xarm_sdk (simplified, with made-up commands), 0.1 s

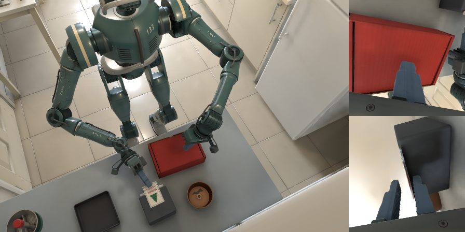R 618 -177 78, 97 21 -10, -10 -1 -99, 20. L 555 24 137, -3 -42 -91, -9 -90 42, 0. Base. Camera 906 -219 1217, -41 21 -88, 43 90 2
right.set_servo_cartesian([618.3, -176.8, 78.0, -95.8, 0.9, -78.0])
right.set_gripper_position(157)
left.set_servo_cartesian([555.4, 24.0, 136.6, 155.1, -0.4, -5.2])
left.set_gripper_position(0)
base.move(0.0, 0.0, 0.0)

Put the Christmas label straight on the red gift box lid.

right.set_servo_cartesian([618.3, -176.8, 79.1, -95.8, 0.8, -77.9])
right.set_gripper_position(134)
left.set_gripper_position(2)
base.move(-0.2, -0.2, 0.0)
